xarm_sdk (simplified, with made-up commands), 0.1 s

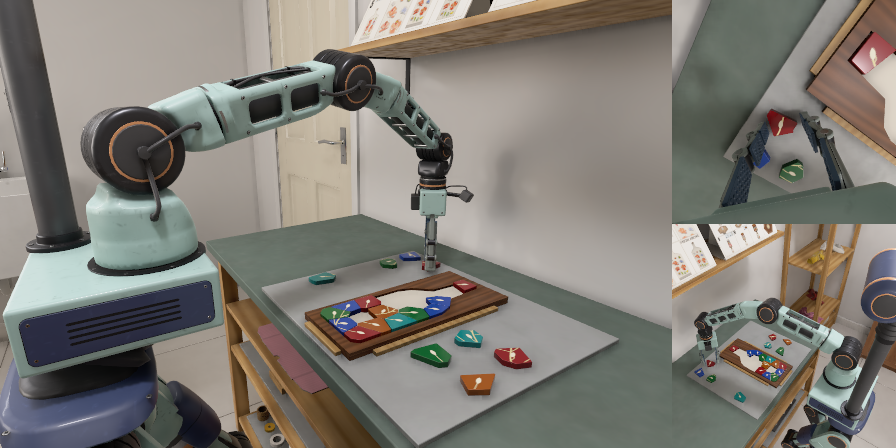R 682 156 38, 0 0 -100, -63 -78 0, 57. Base. Camera -7 -606 419, 46 84 -27, 87 -49 -3
arm.set_servo_cartesian([681.9, 155.9, 38.2, -179.9, 0.1, -38.7])
arm.set_gripper_position(353)
base.move(0.0, 0.0, 0.0)

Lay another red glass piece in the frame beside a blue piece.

arm.set_servo_cartesian([681.9, 155.9, 37.2, -179.9, 0.1, -38.7])
arm.set_gripper_position(242)
base.move(-0.1, -0.1, 0.0)
